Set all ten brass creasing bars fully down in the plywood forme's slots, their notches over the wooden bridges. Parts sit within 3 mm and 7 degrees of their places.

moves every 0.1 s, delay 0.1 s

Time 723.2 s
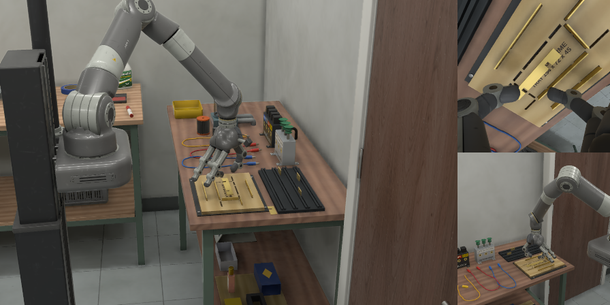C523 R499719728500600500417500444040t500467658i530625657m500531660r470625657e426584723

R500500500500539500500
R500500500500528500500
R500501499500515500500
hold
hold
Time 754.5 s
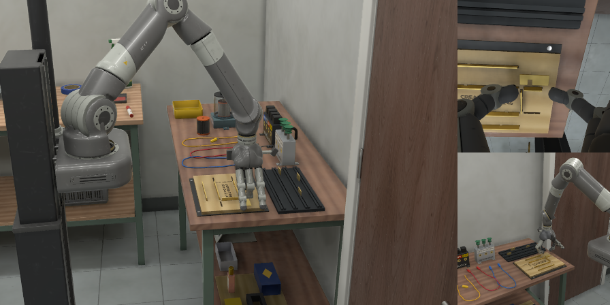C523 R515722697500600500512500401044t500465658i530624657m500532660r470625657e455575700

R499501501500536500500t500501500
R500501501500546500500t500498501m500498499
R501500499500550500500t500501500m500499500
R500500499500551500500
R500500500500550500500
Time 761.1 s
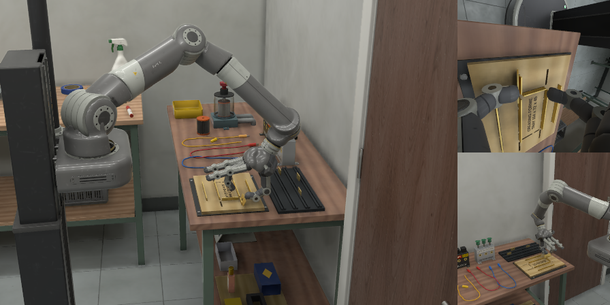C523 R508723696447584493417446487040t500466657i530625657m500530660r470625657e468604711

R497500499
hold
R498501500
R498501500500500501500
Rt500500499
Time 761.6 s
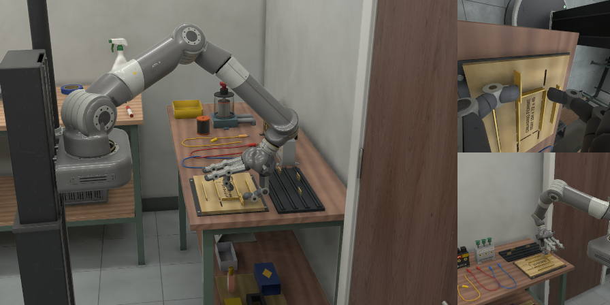C523 R507723696446584492417446487040t500467659i530625657m500530660r470625657e467604711

Rt500501499
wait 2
R501499500
R502500500
R501501500500500497500
R499502500501500492500
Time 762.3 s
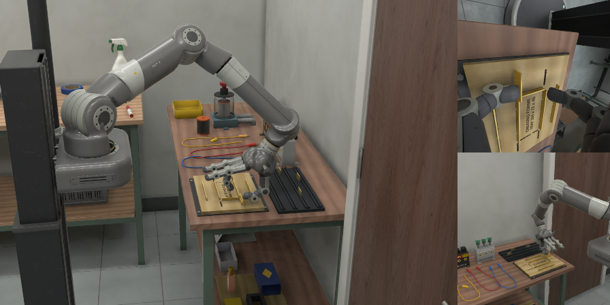C523 R508723696447585492416447487040t500467658i530625657m500530660r470625657e467604711

R498502500502500488500
R498503499503500484500
R498504500503500483500
R498503500502500483500
R499504500502500482500
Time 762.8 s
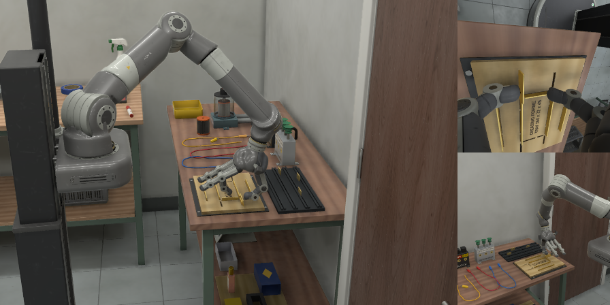C523 R507725696473596497405473486040t500467658i530625657m500530660r470625657e454594716

R499504500503500482500
R499503499502500486500
R500502499501500490500
hold
R499501500500500498500
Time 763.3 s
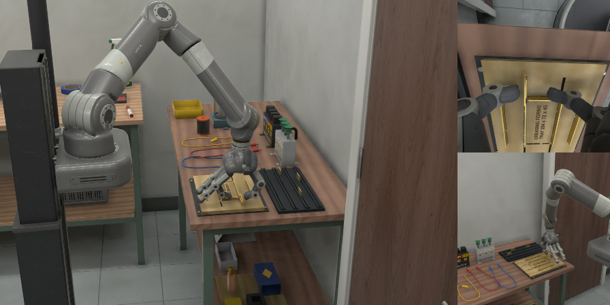C523 R508727696496600500401496485040t500467658i530625657m500530660r470625657e445588718

hold
hold
R501500500t500504500m500497500
R503500500t500506500m500495500
R504500500m500495500
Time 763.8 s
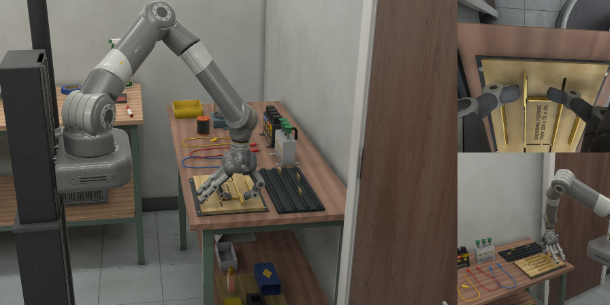C523 R508727696497600500401497485035t500470658i530625657m500528660r470625657e445587718

R504500500m500495500
R503500501t500503500m500495500
R503500501m500495500
R503501500t500503499m500495500
R504501500t500504499m500495500
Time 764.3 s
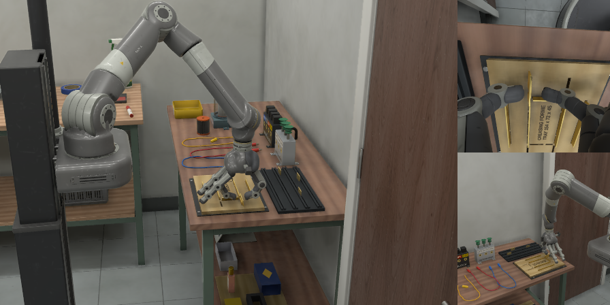C523 R510727696497600499401497485023t500474658i530625657m500521660r470625657e446588718

Rt500504499m500495500
R502500501t500504500m500495500
Rt500504500m500495500
R501500500t500504500m500495500
Rt500504500m500495500
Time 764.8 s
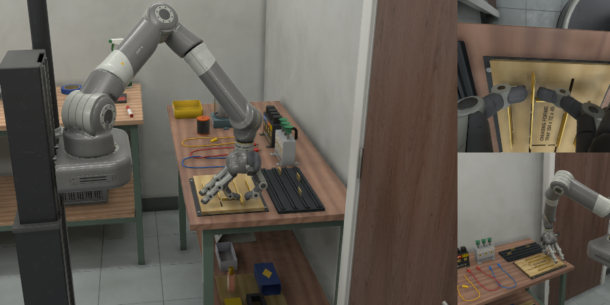C523 R511728696497600499401497485011t500479658i530625657m500513660r470625657e446589718

Rt500504500m500495500
Rt500505500m500495500
Rt500505500m500496500
Rt500505500
Rt500500499
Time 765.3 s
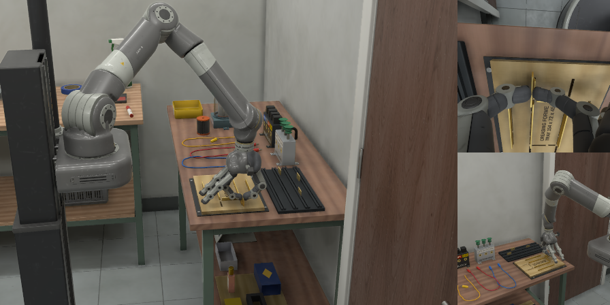C523 R511728696497600500401497485000t500485659i530625657m500508661r470625657e446589718

Rt500505496i500497503m500491494r500498502
Rt500510493i500493506m500482488r500495505
Rt500514491i500493506m500477484r500491508
Ri500492506m500479485r500491507
Rt500514491i500507494m500479485r500506494
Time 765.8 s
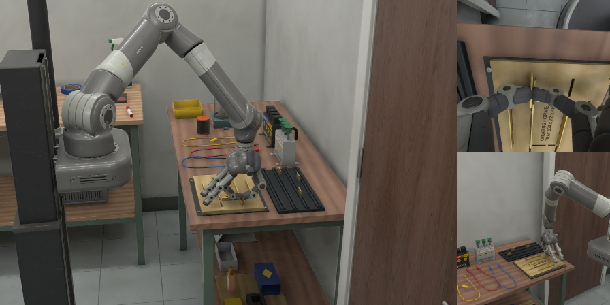C523 R511728696497600500401497485000t500486657i530619662m500505659r470619662e446589718

Rr500508493
Rr500510492
hold
hold
Rr500501499
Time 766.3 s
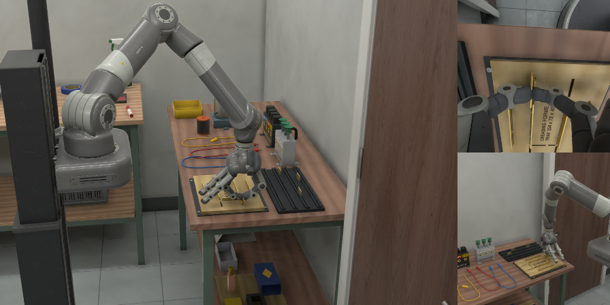C523 R511728696497600500401497485000t500486657i530626656m500505659r470626656e446589718

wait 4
R500496500
R500491500500499500500
R499486502500496500500
R499485504500493500500
R497488508500488500500
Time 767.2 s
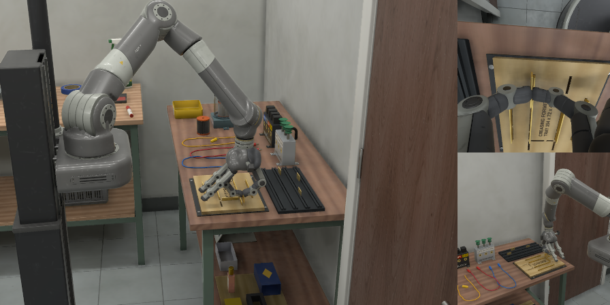C523 R511723697497600500402497481000t500486657i530626656m500505659r470626656e444585717

R495493513500484500500
R493496516500482500500
R494498517500482500500
R494499517500482500500
R494499517500482500500
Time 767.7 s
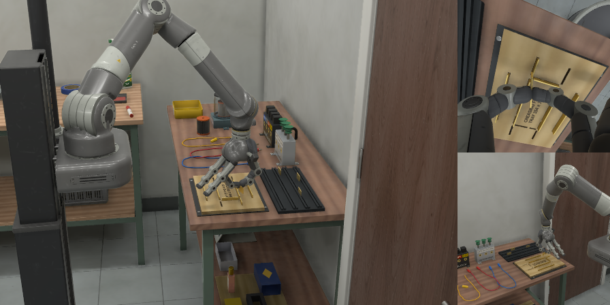C523 R508720705497600499413497452000t500486657i530626656m500505659r470626656e440581716

R493499517500482500500
R493500517500482500500
R494500516500482500500
R493500517500482500500
R493500517500482500500
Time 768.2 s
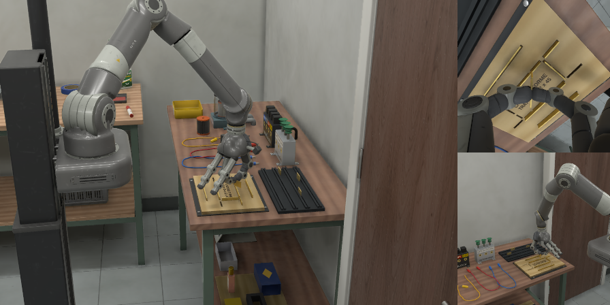C523 R505720713498600497432497427000t500486657i530626656m500505659r470626656e438580716

R493500517500482500500
R494500516500482500500
R494500516500482500500
R494500517500483500500
R493500517500483500500
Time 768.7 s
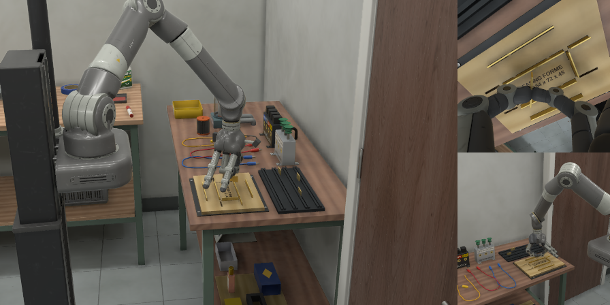C523 R501720724499600496465496406000t500486657i530626656m500505659r470626656e435579716

R493500517500482501500
R494501516500482500500
R494502516501482500500
R494504516501482500500
R495508512500484500500
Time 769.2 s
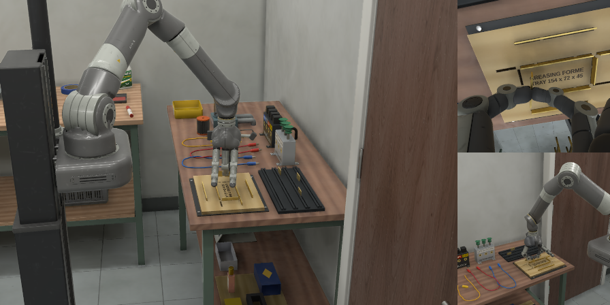C523 R498721732500600496496496400000t500486657i530626656m500505659r470626656e434578716

R496511509500488500500
R498511504500493500500
R499509501
R500505500
hold
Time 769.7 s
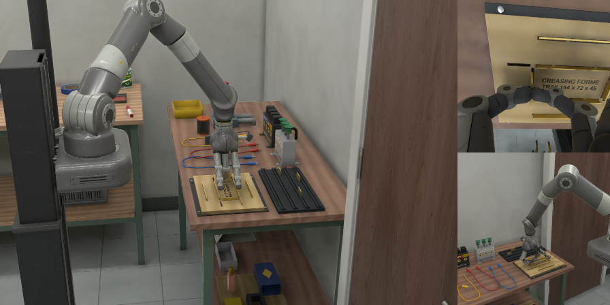C523 R496726737500600496515496401000t500486657i530626656m500505659r470626656e436582718

R500500499
R500500499
hold
R501501499
R501503498
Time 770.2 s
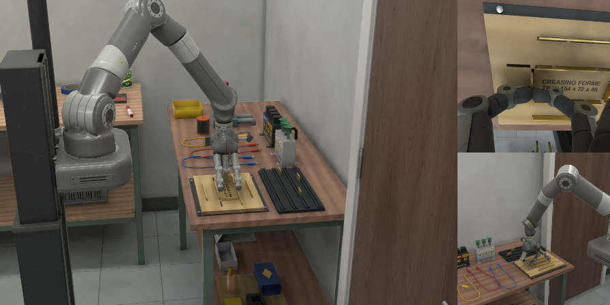C523 R497727736501600496515496401000t500486657i530626656m500505659r470626656e436582718

hold
R500502500
R500502500
R500504500
R500506500
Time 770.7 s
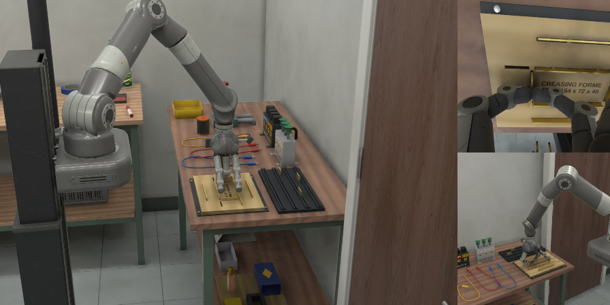C523 R497728736501600496515496401000t500486657i530626656m500505659r470626656e437583718

R500507499
R500508499
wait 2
R500508499
R500509499
R500509499
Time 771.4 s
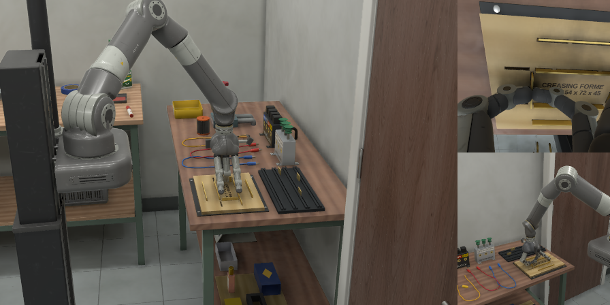C523 R497729736501600497515497401000t500486656i530626656m500506658r470626656e438583718

R500510499
hold
hold
R499506499t500510495m500483490
R499504499t500504498m500493497r500501500
R499502499t500499500m500500501
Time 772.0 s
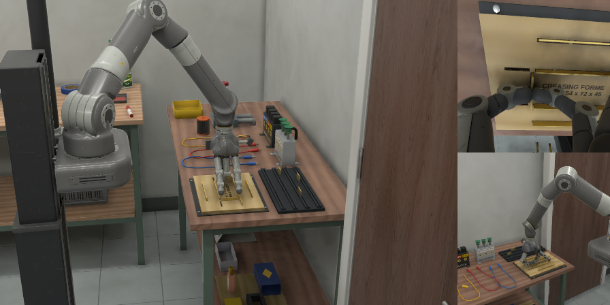C523 R497729736501600497515497401000t500486656i530626656m500506658r470626656e438583718

R499500499t500498500m500502500
R500499499t500497500m500503500
R500497499t500496500m500504500r500500501
R500492500t500496500r500499501
R499486500m500503500r500499501
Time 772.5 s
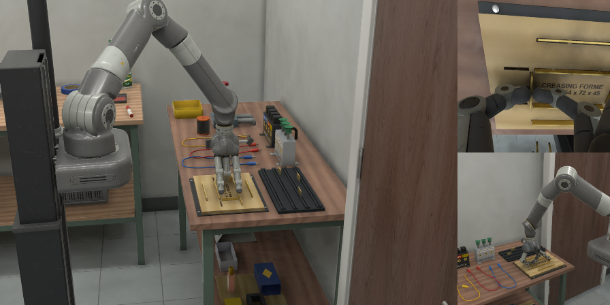C523 R497729736500600496515496401003t500483656i530626656m500509658r470626655e437583718

R499480500t500500501i500499501m500505501
R500476500m500505501r500501499
R501477500
R500482500t500500501
R500490500m500501501
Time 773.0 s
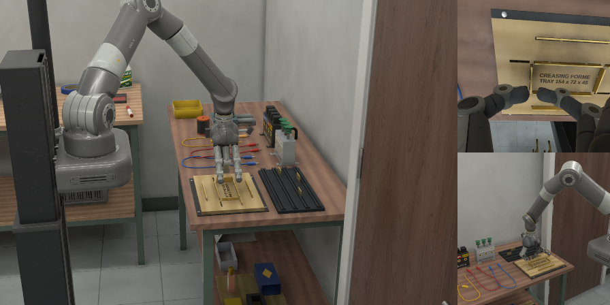C523 R497718736501600497515497401010t500481657i530625656m500515659r470623658e433576715

R500497500
hold
Rm500501500
Rt500500501r500502498
Rt500492509m500509508
Rt500472519m500531519
Rt500444520m500551519
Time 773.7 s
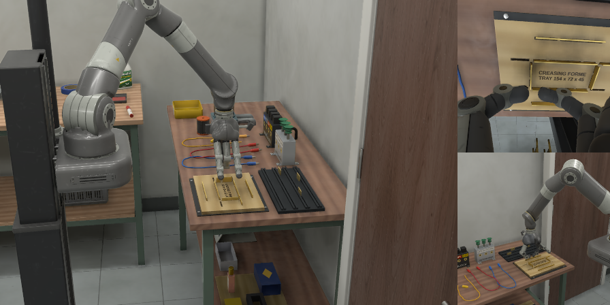C523 R497715736500600496515496401020t500477662i530625657m500521665r470623659e432575714

Rt500438511m500558510
Rt500456502
Rt500476497m500526497
Rt500487496
hold
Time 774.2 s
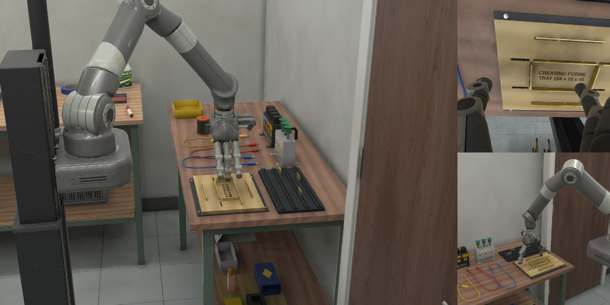C523 R497715736500600496515496401150t500413678i530625657m500587679r470623659e432575714

Rt500500498m500497499r500502498
R499500502t500510499m500488500
R499501503
R499501502t500511499m500490499
Rt500508499m500490499
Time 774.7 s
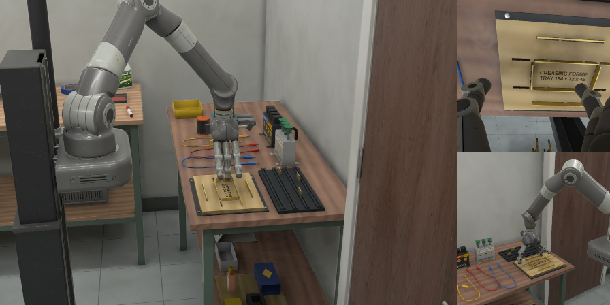C523 R497715737501600496515496401139t500418676i530625657m500580679r470622659e432575714

Rt500507500m500489500
Rt500506500m500488500
Rt500506500m500488500
Rt500507500m500488500
Rt500508500m500488500
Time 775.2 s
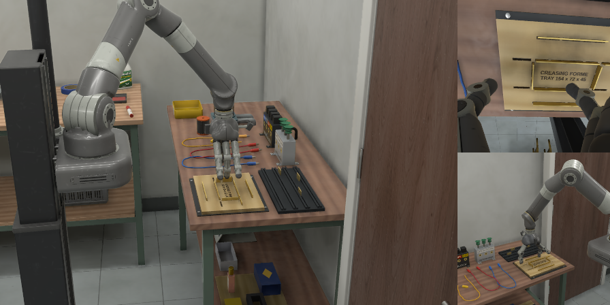C523 R496716737500600496515496401109t500429676i530625657m500561678r470622659e432575714

Rt500508500m500488500
Rt500509500m500488500
Rt500509500m500488500
Rt500510500m500488500
Rt500510500m500488500
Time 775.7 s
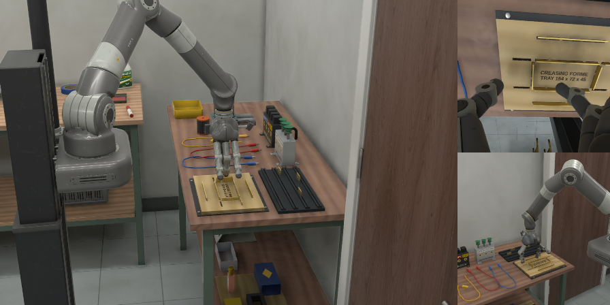C523 R496716737500600496515496401081t500440676i530625657m500544678r470622659e432575714

Rt500509500m500488500
Rt500510500m500488500
Rt500511500m500488500
Rt500512500m500488500
Rt500512500m500488500
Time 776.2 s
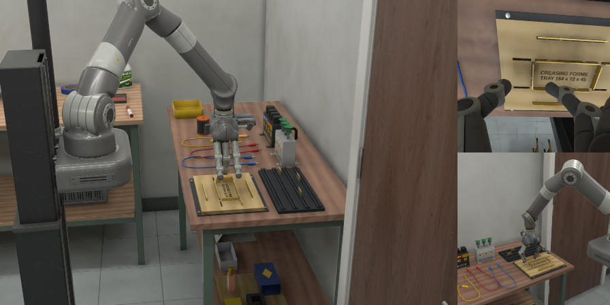C523 R496716737500600496515496401049t500454676i530625657m500526678r470622659e432575714

Rt500512500m500489500
Rt500513500m500494500
Rt500513500m500496500
Rt500513500
Rt500513500
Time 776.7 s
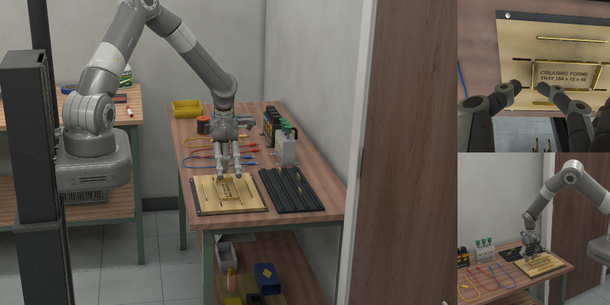C523 R496716737500600496515496401020t500471676i530625657m500514678r470622659e432575714

Rt500503499m500496499
Rt500508496i500497503m500487494r500500499
Rt500503499i500499500m500499499r500503497
Rt500508498i500498502m500494497r500501499
Rt500511497i500495504m500490495r500499500
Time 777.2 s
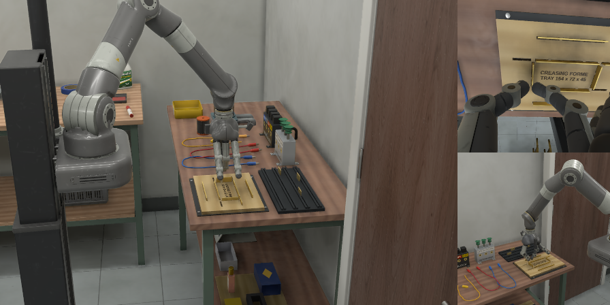C523 R496716737500600496515496401002t500482674i530623659m500507675r470620661e432575714

Rt500512496i500492506m500484493r500495504
Rt500498502i500502498m500508504r500506495
Rt500498502m500509504r500506495
hold
Rr500505496
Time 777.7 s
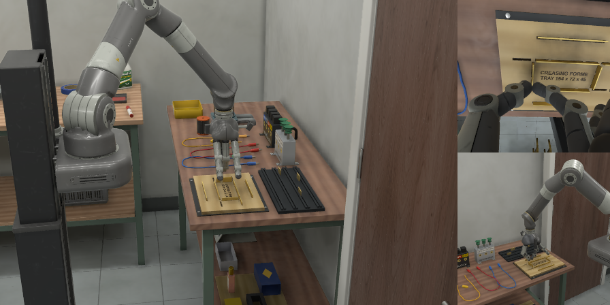C523 R496716737500600496515496401001t500485675i530622659m500509677r470619662e432575714

hold
Rr500505496
hold
hold
Rr500501499
Rr500502498
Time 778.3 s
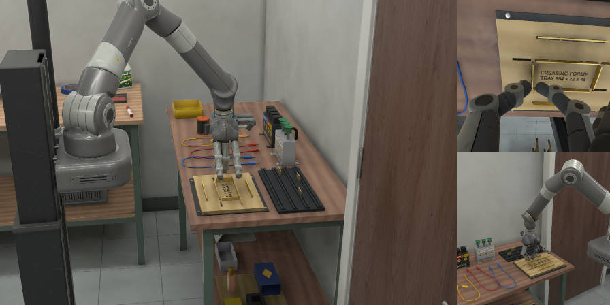C523 R496716737500600496515496401006t500484676i530624657m500513678r470622659e432575714

hold
hold
Rr500503497
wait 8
R500512500
R500523500
R500518500
hold
hold
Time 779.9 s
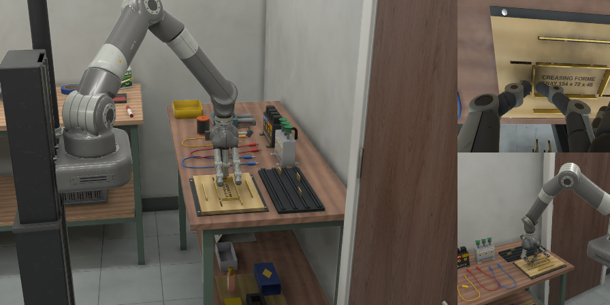C523 R496722737500600496515496401006t500484676i530624657m500513678r470622659e434579717

hold
Rt500504500m500496500r500502498
Rm500495500
Rt500505500m500495500
Rt500505500m500496500
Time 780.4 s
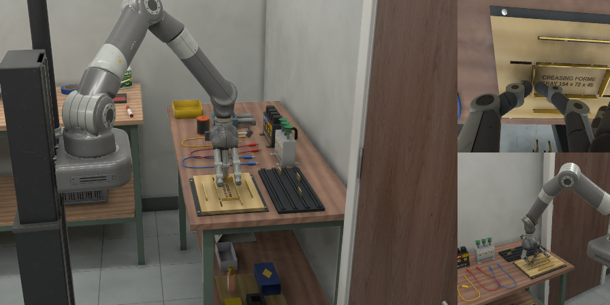C523 R496722737500600496515496401001t500486676i530624657m500511678r470622660e434579717

Rt500503499m500495498
R501502500t500510495i500495504m500483492r500500499
R501504500t500506497i500493506m500489495r500491507
R500507500500501500500t500503499i500492506m500495498r500492506
R499509500t500503499i500492506m500494498r500498501
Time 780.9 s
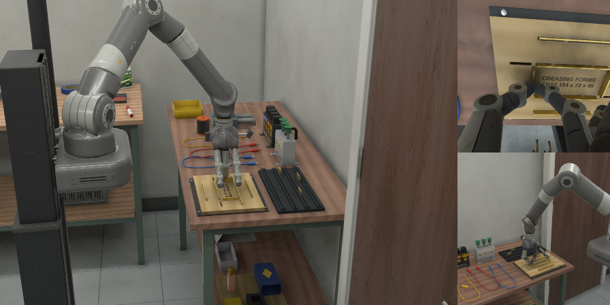C523 R497723737500600496515496401000t500491675i530620661m500505676r470614666e435580717

R498513499i500493505r500505496
R499516499i500498502r500509493
R499515499i500501500r500510493
R498515499
Ri500502499r500506495
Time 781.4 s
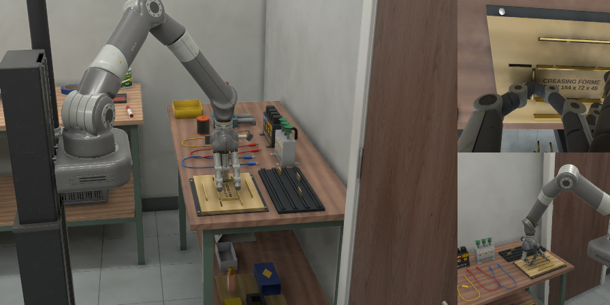C523 R497725737501600497514497401000t500491674i530614665m500506676r470614666e436581718

hold
Ri500503497r500500499
Ri500504497r500498501
hold
R498515498
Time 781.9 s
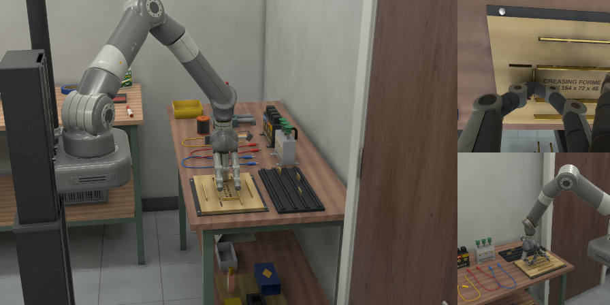C523 R497726737501600497514497401000t500491674i530616665m500506676r470618662e436581718

R498516499
R498517499
R498518498
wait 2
R498508498t500501500i500501499m500496500
R498500498t500501500i500501500m500499500
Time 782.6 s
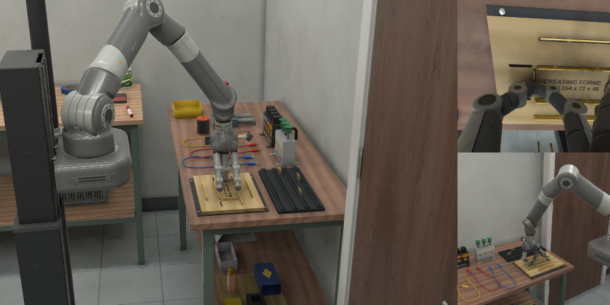C523 R497726737501600497514497401000t500491674i530619662m500507676r470617663e436581718

R496496499t500499500m500502500
R493494498t500498500i500501500m500504500
R493495498t500497500
R495498499t500496500i500503498m500504500r500504497
Rt500496501i500504497m500504501r500505496
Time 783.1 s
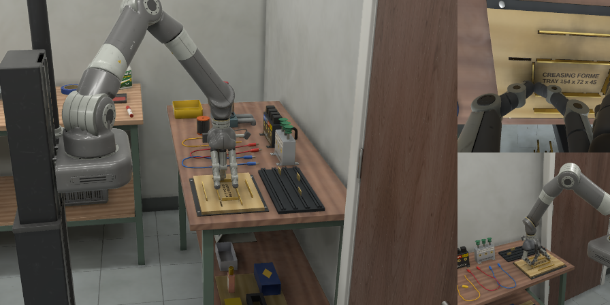C523 R494723736501600496514496401000t500488674i530618663m500510676r470617663e433579717

R499501500t500496501i500505495m500504501r500506495
Rt500497501i500504497m500503501
Ri500504496m500502501r500503498
Rt500503501i500504496m500498501
Rm500496501r500501499
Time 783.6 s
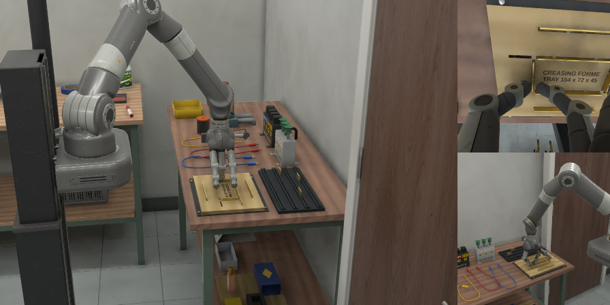C523 R493724736500600496514496401007t500484675i530622659m500514677r470624657e433579717

Rt500504500
Rt500505500m500495500
Rt500503499i500500501m500495498r500502498
R500502500t500510496i500495504m500484493r500500499
R499504500t500518491i500493506m500472485r500497502
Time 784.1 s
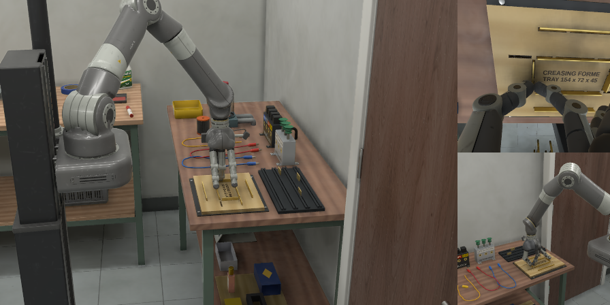C523 R493724736500600496514496401000t500489676i530625657m500510678r470621660e433579717

R499506500t500514494i500490509m500479490r500490508
R499507499t500507497i500488509m500489495r500488509
R499509499t500502499i500495504m500497498r500496503
R499512499i500501499m500496499r500504497
R499514499i500506495r500508494
